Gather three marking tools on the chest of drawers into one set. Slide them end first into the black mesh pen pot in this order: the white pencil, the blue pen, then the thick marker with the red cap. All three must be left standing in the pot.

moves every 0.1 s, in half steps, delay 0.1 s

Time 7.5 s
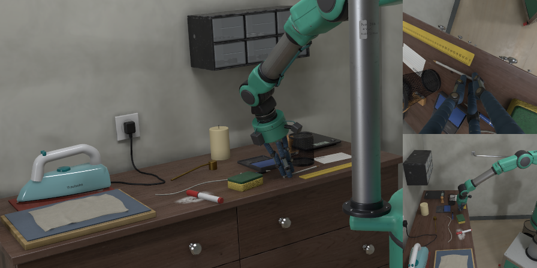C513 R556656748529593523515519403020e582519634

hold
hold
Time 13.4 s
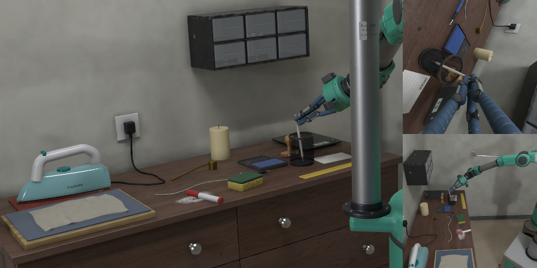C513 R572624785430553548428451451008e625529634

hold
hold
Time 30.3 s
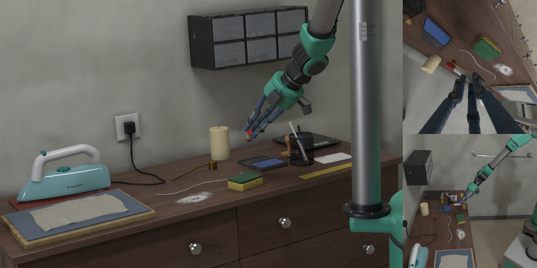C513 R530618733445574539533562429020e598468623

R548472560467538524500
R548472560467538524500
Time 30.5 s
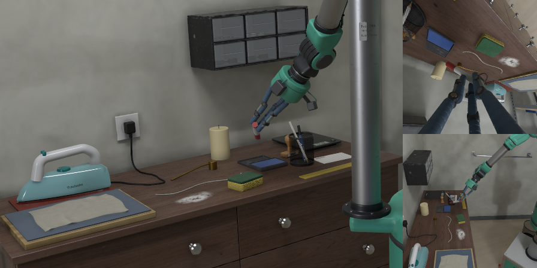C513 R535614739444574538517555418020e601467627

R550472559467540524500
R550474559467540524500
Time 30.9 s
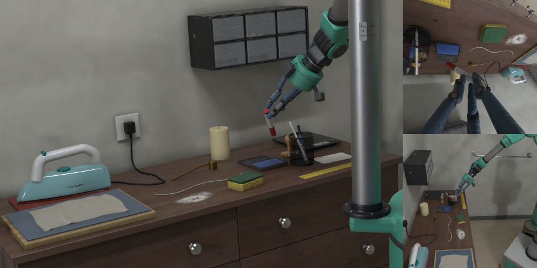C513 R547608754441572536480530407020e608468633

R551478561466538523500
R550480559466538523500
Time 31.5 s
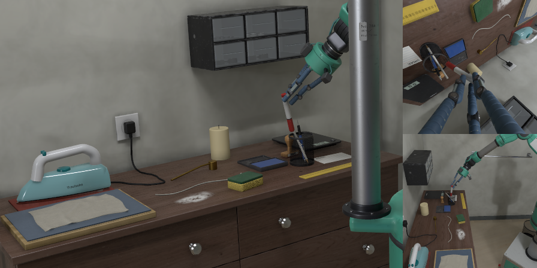C513 R564602773438571532441484421020e617475644

R529498534471530518500
R517502521477524514500
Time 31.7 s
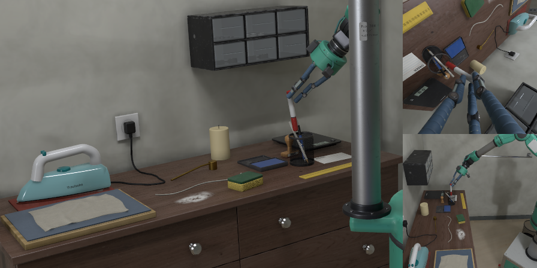C513 R568601778436571531433470432020e619478648

R508504510488514507500
hold
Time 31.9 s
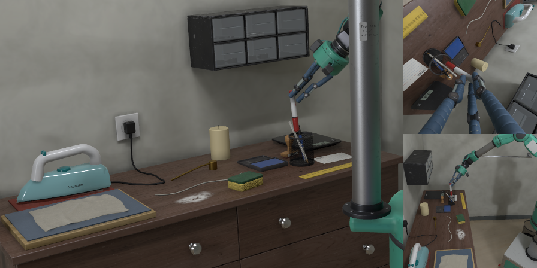C513 R569602780436570530430462440020e621481650

hold
hold
hold
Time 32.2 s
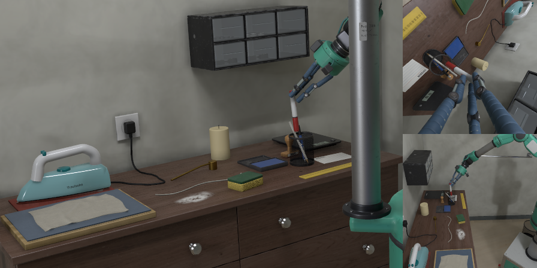C513 R569602780436570531430462440020e621481650

R500514500
R498532501
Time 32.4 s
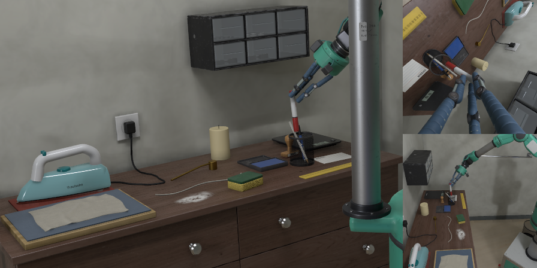C513 R569602780436570531430462440020e621481650

R498550501
R500558500
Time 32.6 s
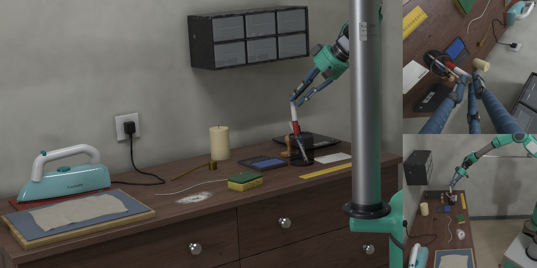C513 R569605780436570530430462440020e621482651

R503562497
R505564496
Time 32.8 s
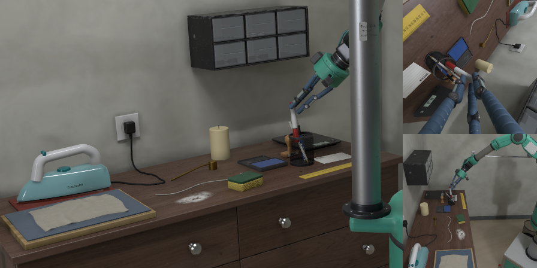C513 R569613780436570530430462440020e621485653

R504558494
R503548497
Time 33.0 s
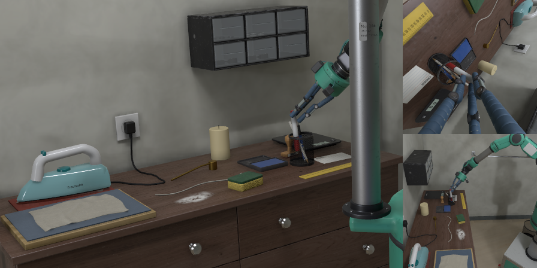C513 R570620779436570530430462440020e621489656

R501536497
R501526497
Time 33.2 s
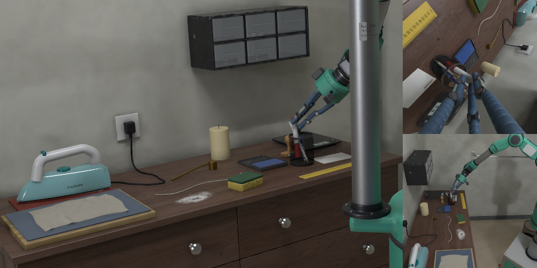C513 R570625779436570530430462440020e621491657

R501516497
R502512499500500500514
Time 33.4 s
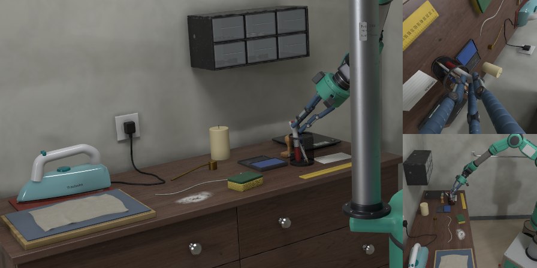C513 R570628779436570531430462440020e621493658

hold
hold
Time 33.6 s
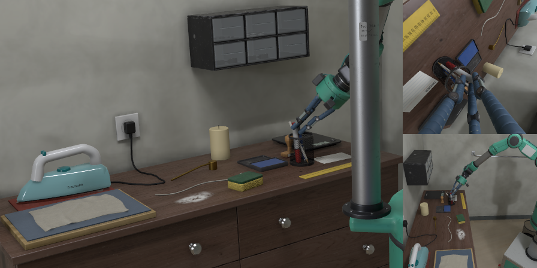C513 R570629779436570531430462440020e621494659

hold
hold
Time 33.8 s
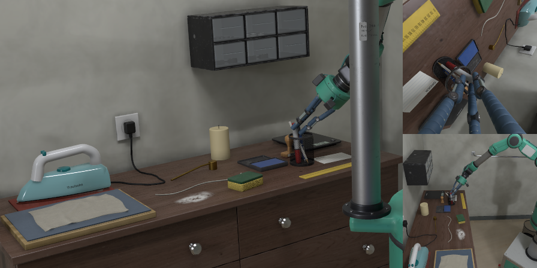C513 R570629779436570531430462440021e621494659

hold
hold
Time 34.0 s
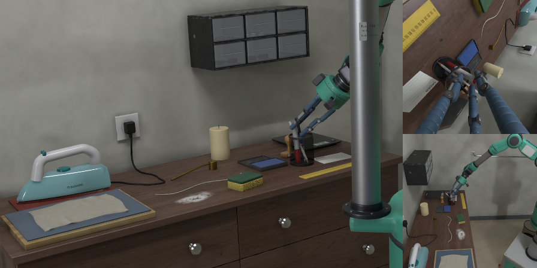C513 R570629779436570531430462440034e621494659

hold
hold
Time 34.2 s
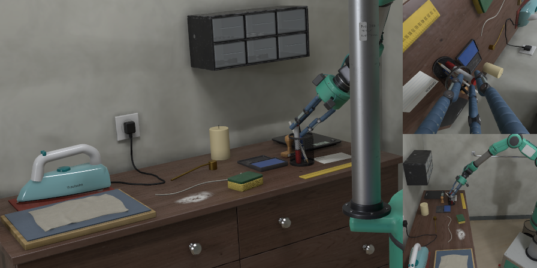C513 R570629779436570531430462440034e621494659

R507484495
R516466491
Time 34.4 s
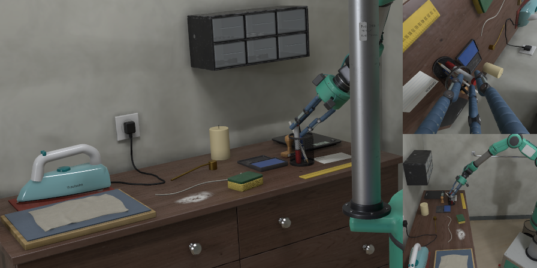C513 R570629779436570530430461440034e621494659

R529440486499500498500
R538426482498500496540
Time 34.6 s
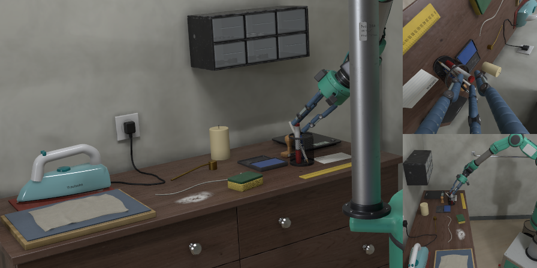C513 R572624777436570531430462440034e622491657

R543410483498500494540
R543408478495500493540
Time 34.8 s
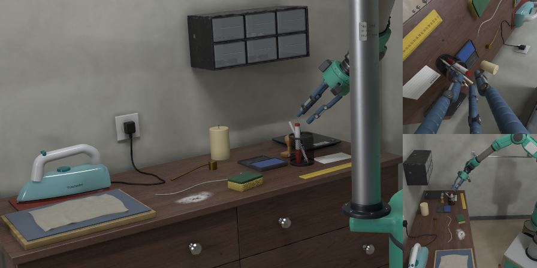C513 R577616776437571531429462441034e624486653

R536414483494498491540
R531424485494498491540
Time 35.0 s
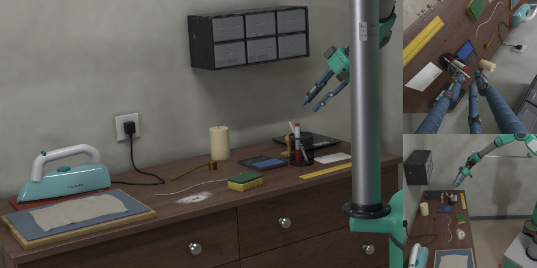C513 R581606773439573530428463441036e625479648

R522444491495500493540
R512464493498500494540
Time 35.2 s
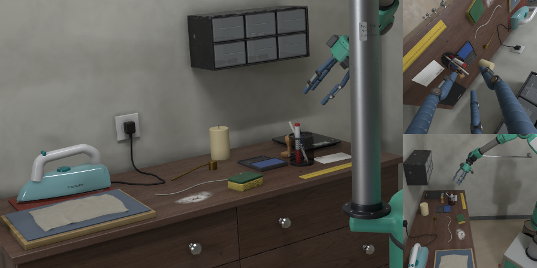C513 R584598772441575528427465442074e626475644

R506482498499500498540
R502492499500500500540
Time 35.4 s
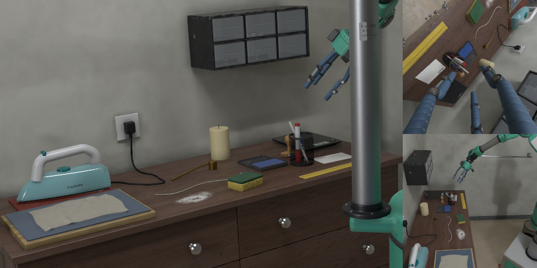C513 R585596772442576528426465442074e627472642

R500500500500500500540
R499502498500500500538
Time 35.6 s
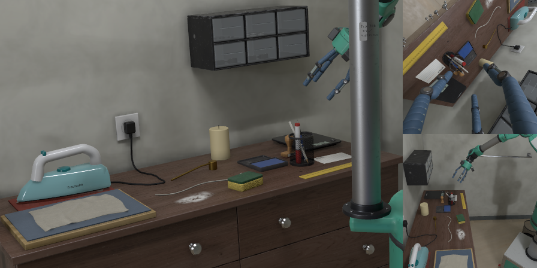C513 R585595772442576528426465442102e627472642

R499500498
hold
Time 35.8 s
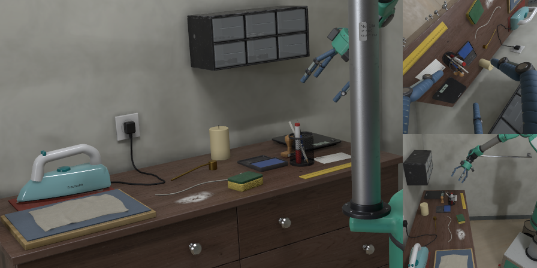C513 R585595771442576528426465442128e627472642

hold
hold
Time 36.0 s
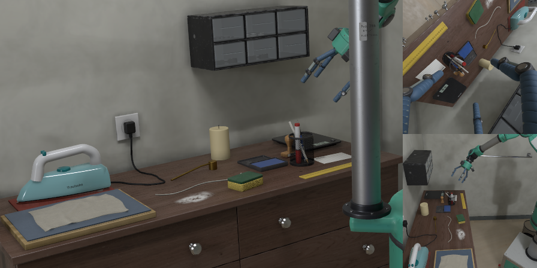C513 R585595771442576528426465442128e627472641

hold
hold
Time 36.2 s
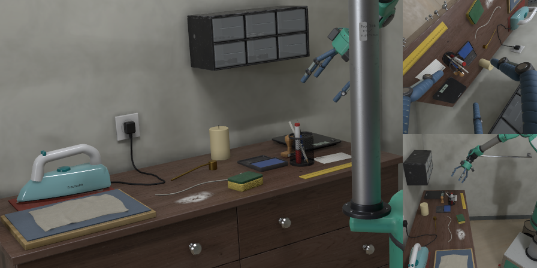C513 R585595771442576528426465442128e627472641

hold
hold
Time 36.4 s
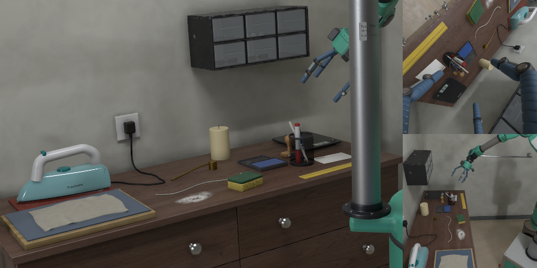C513 R585595771442576528426465442128e627472641

hold
hold
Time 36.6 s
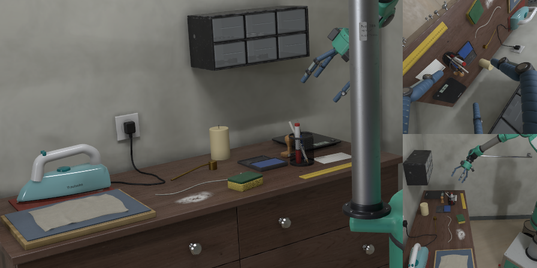C513 R585595771442576528426465442128e627472641

done
